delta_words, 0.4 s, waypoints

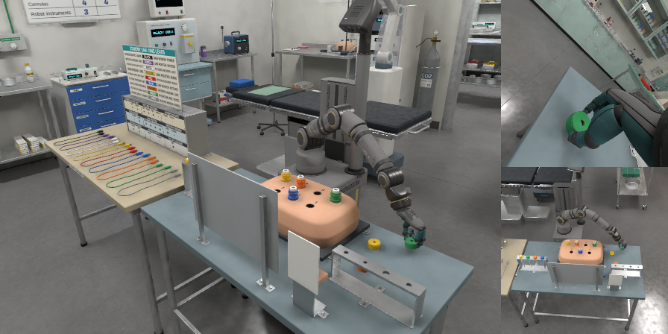R 494 721 989, 0 100 -1, 45 -1 -89, 21, tips 13 16 104, 12 61 105, 5 37 57. Base. Camera 757, -2 40 92, 100 4 0

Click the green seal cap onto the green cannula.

R left 78 up 63 away 50 cw 5 close 15t501517497i502484496m500500497 B500500500
